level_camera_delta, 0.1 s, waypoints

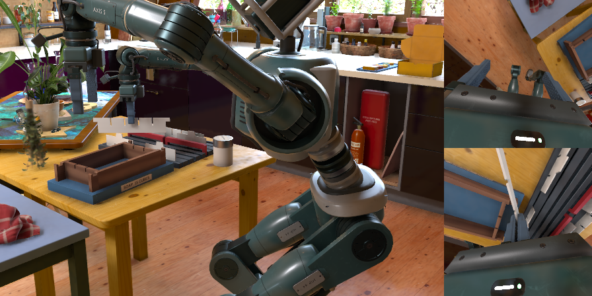R -299 414 1674, 0 100 0, 1 0 100, 2. L -294 234 1104, 0 100 0, 0 0 100, 110. Base. Camera 564, 0 29 96, 100 0 0

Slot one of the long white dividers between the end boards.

R486499460500464501498 L500500500 B500500500
